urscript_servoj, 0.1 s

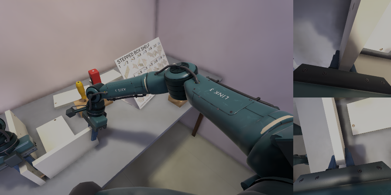R joints 81 5 -107 61 -69 59 -64, 494 63 69, -14 34 -93, 92 39 0, 18. L joints 94 47 -126 88 -73 64 55, 439 280 61, -21 -9 -97, 37 -93 0, 18. Torso joints 405. Base. Head -22 42. Camera 106 -31 580, 69 -28 -67, -37 -93 0
servoj([1.4051, 0.0822, -1.8599, 1.0611, -1.2087, 1.0355, -1.1206]) # right
rq_move(214) # right
servoj([1.6438, 0.8155, -2.1984, 1.5443, -1.2707, 1.1146, 0.9628]) # left
rq_move(214) # left
set_torso([0.405])
set_base([0.000, 0.000, 0.0000])
set_head([-0.3823, 0.7330])

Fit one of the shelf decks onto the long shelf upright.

servoj([1.4030, 0.0999, -1.8629, 1.0965, -1.2136, 1.0117, -1.0944]) # right
rq_move(255) # right
servoj([1.6409, 0.8220, -2.1939, 1.5514, -1.2705, 1.0943, 0.9644]) # left
rq_move(255) # left
